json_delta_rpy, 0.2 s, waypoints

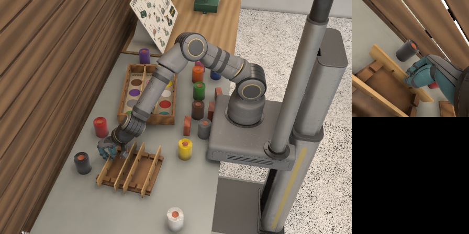R 523 259 847, 0 0 -100, 100 -9 0, 1, tips 12 31 104, 17 45 105, 3 45 105. Base. Camera 137 1010 1878, 13 -69 -71, -98 -19 0

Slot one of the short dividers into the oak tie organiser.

{"arm": {"position": {"x": 0.0, "y": 0.4, "z": 17.3}, "grip": 0.00, "thumb": {"thumb_x": 1.1, "thumb_y": 7.9, "thumb_z": -2.8}, "index": {"index_x": -0.2, "index_y": -3.6, "index_z": -1.4}, "middle": {"middle_x": 0.2, "middle_y": -2.8, "middle_z": -1.3}}, "base": {"forward": 0.1, "left": 0.1, "turn_left": 0.0}}
